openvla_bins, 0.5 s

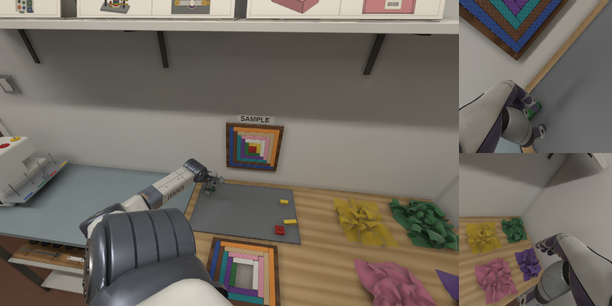R 448 46 308, 0 81 58, 86 -30 42, 96, tips 15 -12 123, 21 106 124, 4 106 125, -13 107 122, -28 104 102. L -84 172 924, -4 81 58, -38 52 -76, 13, tips 15 -27 124, 15 -67 125, 7 -43 74, -10 -40 66, -21 -39 60. Base. Camera 739, 0 -81 -58

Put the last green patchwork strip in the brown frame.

128 128 128 128 128 128 255 128 128 128 128 128 128 128 128 128 128 128 128 128 128 128 117 119 166 136 97 92 34 128 128 128 128 128 128 128 128 128 128 128 128 128 128 128 128 128 128
